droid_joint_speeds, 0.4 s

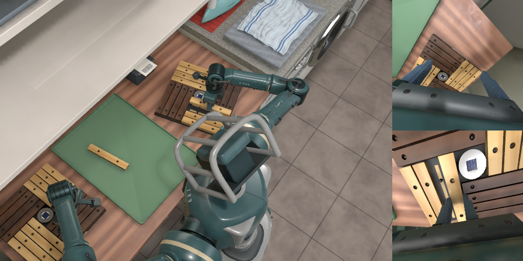R joints 110 114 -111 128 -98 92 12, 244 -457 905, 0 0 -100, 6 -100 0, 25. L joints -35 141 39 106 -53 74 -125, 433 234 1057, 0 1 -100, -22 97 1, 110. Torso joints 372. Base. Camera -28 534 2399, 16 -49 -86, -91 -41 6

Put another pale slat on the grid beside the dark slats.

[-0.02, -0.02, -0.03, 0.00, -0.03, -0.04, 0.00, 1.00, 0.00, 0.00, 0.00, 0.00, 0.00, 0.00, 0.00, 0.00, 0.000, 0.000, 0.000, 0.000]
